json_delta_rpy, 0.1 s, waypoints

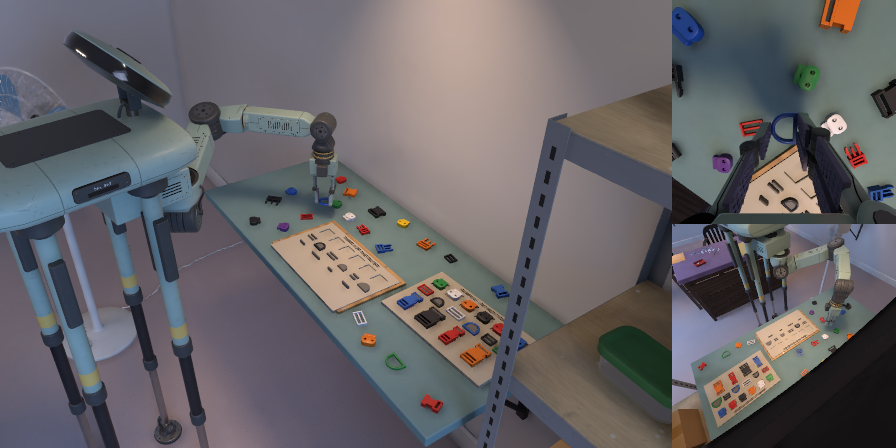R 704 -47 68, 0 0 -100, 65 -76 0, 32. Base. Camera -369 -1257 1042, 57 61 -55, 73 -68 0

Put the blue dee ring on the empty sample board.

{"arm": {"position": {"x": -11.5, "y": -19.1, "z": -0.9}, "rotation": {"roll": -0.1, "pitch": 0.2, "yaw": -10.7}, "grip": 0.00}, "base": {"forward": -0.2, "left": -0.4, "turn_left": 0.0}}
